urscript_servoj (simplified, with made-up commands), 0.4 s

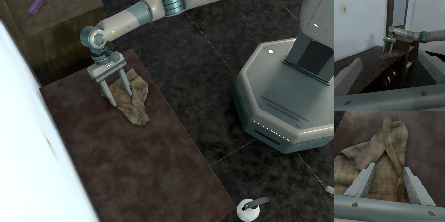R joints 54 52 -30 53 -96 95 -85, 673 -556 530, 17 46 -87, 96 -27 4, 63. L joints 47 41 -22 92 -52 73 -42, 630 176 807, 4 -100 -7, -98 -5 21, 128. Torso joints 348. Camera 1133 -57 1664, -40 -25 -88, -55 83 1
right: servoj([0.9361, 0.9141, -0.5149, 0.9292, -1.6785, 1.6553, -1.4796])
right: rq_move(129)
left: servoj([0.8285, 0.7234, -0.3803, 1.6093, -0.9021, 1.2719, -0.7351])
left: rq_move(0)
set_torso([0.348])

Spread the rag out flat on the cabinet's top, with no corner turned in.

right: servoj([1.0038, 0.8721, -0.5409, 0.8140, -1.7108, 1.6568, -1.5381])
right: rq_move(78)
